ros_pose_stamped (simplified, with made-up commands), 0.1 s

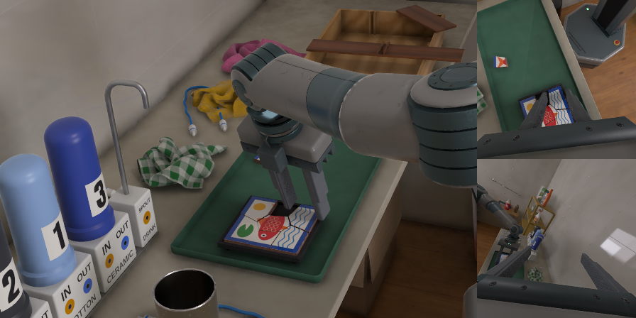R 544 -102 485, 67 72 -21, 73 -56 40, 128. L 558 254 42, -13 -26 -96, -89 45 0, 48. Base. Camera 430 1235 739, 19 -83 -52, -98 -17 -9
right_pose: {position: {x: 0.5439, y: -0.1015, z: 0.4851}, orientation: {x: -0.631, y: -0.453, z: -0.618, w: 0.125}}
right_gripper: {position: 0.1280}
left_pose: {position: {x: 0.5578, y: 0.2540, z: 0.0420}, orientation: {x: 0.518, y: -0.842, z: 0.078, w: 0.128}}
left_gripper: {position: 0.0475}
base: {forward: 0.0000, left: 0.0000, turn_left: 0.000}

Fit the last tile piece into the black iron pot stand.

right_pose: {position: {x: 0.5437, y: -0.1015, z: 0.4852}, orientation: {x: -0.630, y: -0.453, z: -0.618, w: 0.124}}
left_pose: {position: {x: 0.5608, y: 0.2465, z: 0.0510}, orientation: {x: 0.519, y: -0.843, z: 0.075, w: 0.123}}
left_gripper: {position: 0.0505}
